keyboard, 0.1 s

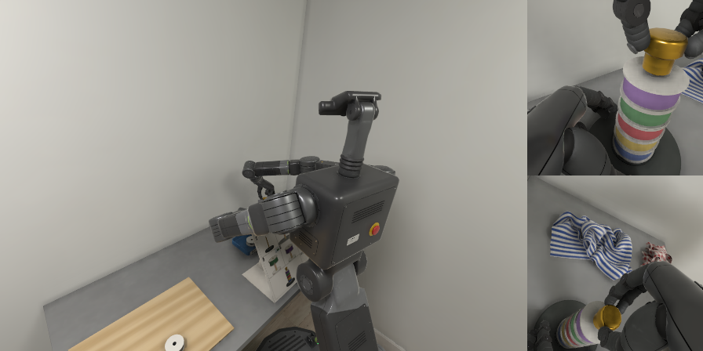R 48 666 1163, 0 100 0, 92 0 38, 23, tips 16 27 124, 24 66 126, 6 65 125, -10 43 56, -22 42 51. L 27 799 1155, 59 74 32, 41 7 -91, 88, tips 15 4 125, 23 -99 126, 7 -99 125, -10 -40 66, -22 -39 59. Base. Camera 828, 2 41 91, 100 -6 0

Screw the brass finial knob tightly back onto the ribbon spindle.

R> a1 q6 index 0 1 1 L> x15
